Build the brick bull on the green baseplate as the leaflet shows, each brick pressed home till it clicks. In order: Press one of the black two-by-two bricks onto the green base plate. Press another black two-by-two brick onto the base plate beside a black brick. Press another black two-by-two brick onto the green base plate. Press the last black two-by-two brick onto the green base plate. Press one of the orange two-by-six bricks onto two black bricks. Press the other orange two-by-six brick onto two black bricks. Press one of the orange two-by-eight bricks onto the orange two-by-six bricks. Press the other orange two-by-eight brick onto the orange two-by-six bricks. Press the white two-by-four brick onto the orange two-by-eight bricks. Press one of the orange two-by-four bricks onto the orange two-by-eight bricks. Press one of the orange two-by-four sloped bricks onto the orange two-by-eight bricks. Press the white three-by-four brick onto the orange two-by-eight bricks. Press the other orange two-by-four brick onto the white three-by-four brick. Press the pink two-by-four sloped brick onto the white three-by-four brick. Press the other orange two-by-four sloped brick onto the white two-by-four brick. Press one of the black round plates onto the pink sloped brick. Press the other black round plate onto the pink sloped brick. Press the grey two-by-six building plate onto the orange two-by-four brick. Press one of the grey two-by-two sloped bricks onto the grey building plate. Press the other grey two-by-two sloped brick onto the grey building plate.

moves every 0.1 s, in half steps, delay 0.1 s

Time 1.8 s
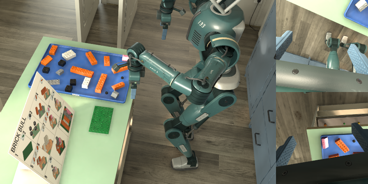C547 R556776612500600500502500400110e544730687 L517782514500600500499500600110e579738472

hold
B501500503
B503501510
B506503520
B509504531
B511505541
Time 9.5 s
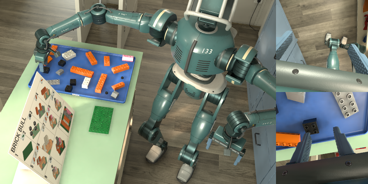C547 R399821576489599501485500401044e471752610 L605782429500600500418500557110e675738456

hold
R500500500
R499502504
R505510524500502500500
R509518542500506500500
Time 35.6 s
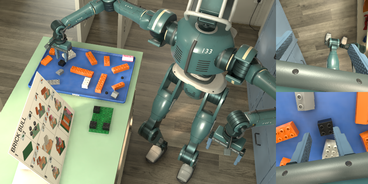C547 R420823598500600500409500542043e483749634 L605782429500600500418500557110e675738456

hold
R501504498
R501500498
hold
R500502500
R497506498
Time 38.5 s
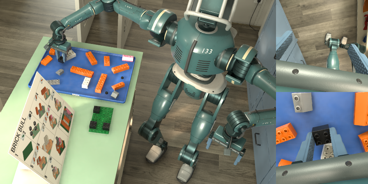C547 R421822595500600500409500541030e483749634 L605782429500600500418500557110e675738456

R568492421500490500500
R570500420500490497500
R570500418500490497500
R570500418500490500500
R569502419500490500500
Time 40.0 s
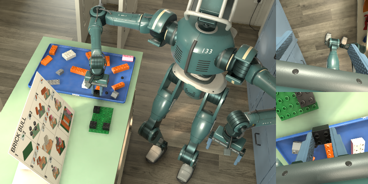C547 R478819531500600502401499515030e469756601 L605782429500600500418500557110e675738456

R564512426498492499500
R557526435498494499500
R535538461e501514448
R512542487
R500528500
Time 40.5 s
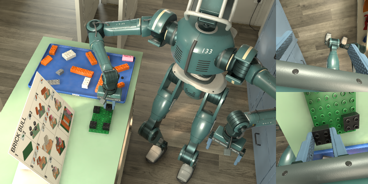C547 R491825515500600502401500510030e468760585 L605782429500600500418500557110e675738456

R499510502500500500500
hold
hold
R499504502
R499508502
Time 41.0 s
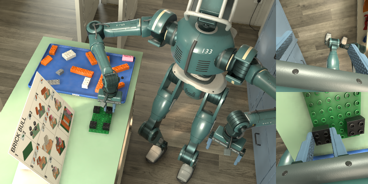C547 R491827515500600502401500510030e469761585 L605782429500600500418500557110e675738456

R499508502501500498500
R499508502
R500508500
R502510501
R502512501
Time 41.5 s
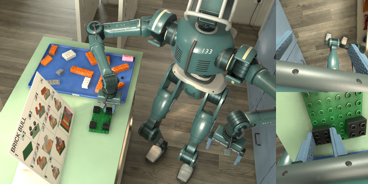C547 R491829516501600502401500510030e469762585 L605782429500600500418500557110e675738456

R502518501
R502522501
R502524501
R502526501
R502526501501500498500
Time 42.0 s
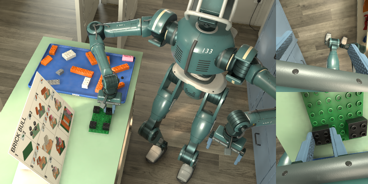C547 R491830516500600502400500510030e469762585 L605782430499600500418500557110e675738456

hold
hold
R500514500500500500500
R500502500500500500510
R500500500500500500508
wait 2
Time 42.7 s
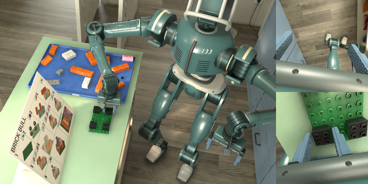C547 R491830516500600502400500510038e469762585 L605782429500600500418500557110e675738456

R500494500
R500476500
R498458506
R485460539500496500500
R475474576500490500505
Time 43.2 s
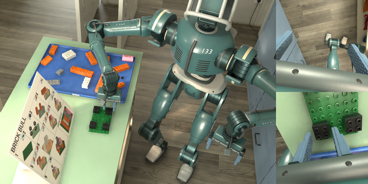C547 R490823519500600502400500509038e468759590 L605782429500600500418500557110e675738456

R468488599500484500500
R466496605500482500500
R465500606500480500500
R467502606501480498500
R467502606501480498500
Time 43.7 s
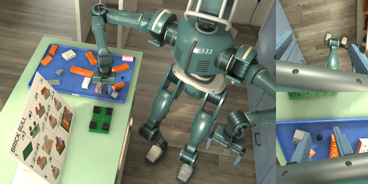C547 R482822543499600501400499494043e472755613 L605782429500600500418500557110e675738456

R466500607500480500500
R465500606500480500500
R465500606501480498500
R467500606501480498500e569474578
R466500607500480500500e572480567
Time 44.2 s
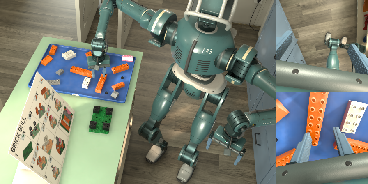C547 R472822574500600501403500475043e491745643 L605782429500600500418500557110e675738456

R466500605500480500500
R466500607501480498500
R466500607501480498500
R467500603500480500500e554486531
R471500591500484500500e545492524
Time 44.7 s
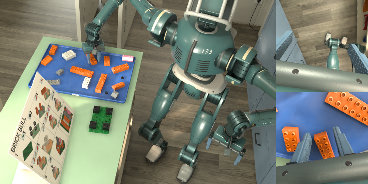C547 R462822602500600500409500458043e508740655 L605782429500600500418500557110e675738456

R474502573500488500500e531496516
R486510542501492498500
R496516515
R500514500
hold
